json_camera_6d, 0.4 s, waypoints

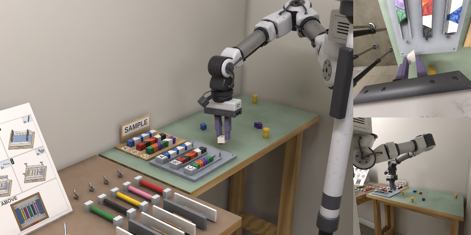R 150 57 1600, 6 95 32, -82 -13 55, 19. Base. Camera 701, 1 -93 -36
{"arm": {"position": [0.150, 0.057, 1.600], "rotation": [-0.565, 0.293, -0.771, -0.823, -0.132, 0.553], "gripper": 0.019}, "base": [0.000, 0.000, 0.000]}

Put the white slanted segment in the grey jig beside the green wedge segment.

{"arm": {"position": [0.119, 0.088, 1.549], "rotation": [-0.641, 0.270, -0.718, -0.765, -0.147, 0.627], "gripper": 0.013}, "base": [0.000, 0.000, 0.000]}
